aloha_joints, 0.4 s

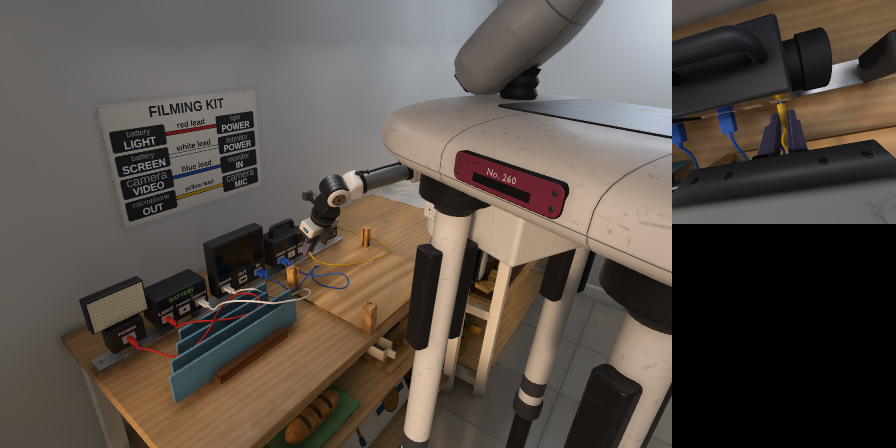R joints 48 105 -91 132 77 -66 65, 666 151 61, 39 18 -90, 42 -91 0, 10. Torso joints 550. Base. Camera -280 520 606, 82 -40 -42, -43 -90 1
[0.843, 1.833, -1.592, 2.302, 1.346, -1.161, 1.127, 0.09, 0.550, 0.000, 0.000, 0.000]

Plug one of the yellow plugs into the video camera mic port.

[0.829, 1.827, -1.597, 2.278, 1.328, -1.153, 1.122, 0.00, 0.550, 0.000, 0.000, 0.000]
